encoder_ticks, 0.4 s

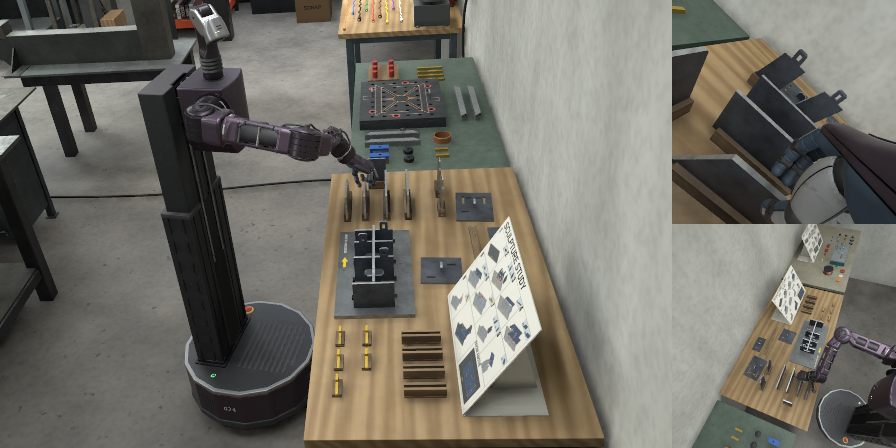R joints 85 8 -114 100 40 -68 99, 478 90 108, 0 0 -100, 98 20 0, 21, tips 13 22 104, 20 57 105, 5 56 105, -8 34 55, -18 33 50. Torso joints 771. Base. Camera 935 -1778 1246, -24 79 -56, 97 24 -7
3011,2144,756,3189,2498,1270,3177,21,13,22,104,20,57,105,5,56,105,-8,34,55,-18,33,50,771,0,0,2048

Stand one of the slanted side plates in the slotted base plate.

3002,2139,744,3177,2486,1281,3184,21,13,22,104,20,57,105,5,57,105,-8,34,55,-17,33,49,771,0,0,2048
